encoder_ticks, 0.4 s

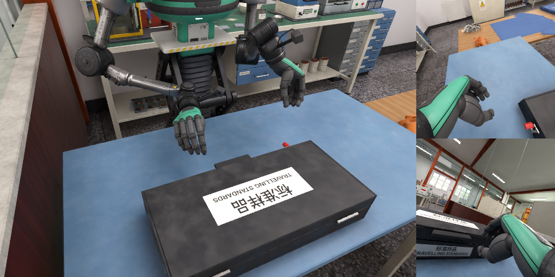R joints -2 33 -45 111 -68 -66 111, 456 -168 98, 77 -6 -64, 56 -40 72, 21, tips 15 29 125, 21 65 125, 4 65 125, -13 66 121, -27 67 109. L joints 6 -4 -26 119 -39 -115 112, 414 141 144, 41 -15 -90, 9 -98 20, 28, tips 15 -25 125, 21 -68 126, 4 -68 125, -13 -69 121, -27 -71 109. Torso joints 341. Base. Camera 953 -377 546, -72 33 -61, 41 91 1
2027,2429,1533,3311,1269,1299,3311,21,15,29,125,21,65,125,4,65,125,-13,66,121,-27,67,109,2121,2002,1753,3397,1605,735,3317,28,15,-25,125,21,-68,126,4,-68,125,-13,-69,121,-27,-71,109,341,0,0,2048

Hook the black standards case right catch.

2009,2400,1593,3354,1383,1235,3297,22,15,29,125,21,65,125,4,66,125,-13,67,121,-27,68,109,2121,2002,1753,3397,1604,735,3317,28,15,-25,125,21,-68,126,4,-68,125,-13,-69,121,-27,-71,109,341,0,0,2048
